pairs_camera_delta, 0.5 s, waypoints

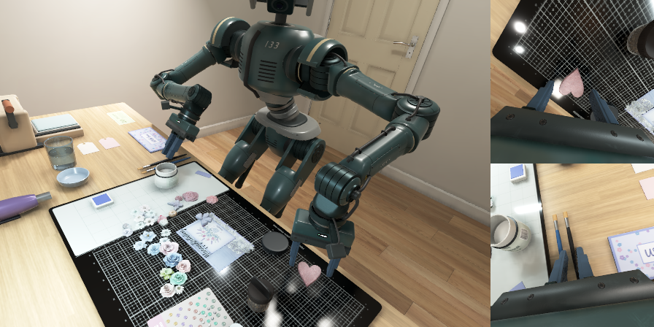R -250 -34 955, -50 86 9, -66 -45 61, 18. L 139 212 621, -10 85 52, -96 -22 19, 68. Camera 1269, 10 -85 -52

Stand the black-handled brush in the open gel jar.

R: position x=-3 y=+17 z=+9 rotation rx=+0.0 ry=-0.4 rz=-0.3 | L: position x=+0 y=+0 z=+0 rotation rx=-0.1 ry=+0.0 rz=+0.0
